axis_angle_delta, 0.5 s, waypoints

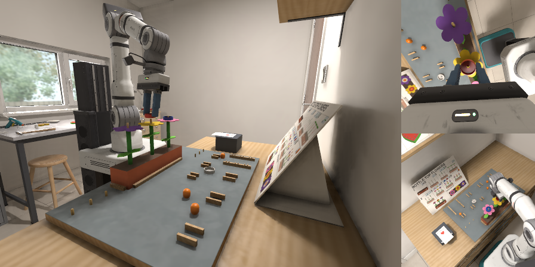R 352 -174 219, -4 -14 -99, -96 26 0, 36. Camera 748 -665 281, -39 90 -21, 91 40 2

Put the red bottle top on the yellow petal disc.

position: 0.0 0.0 -1.2; gripper: 3.0
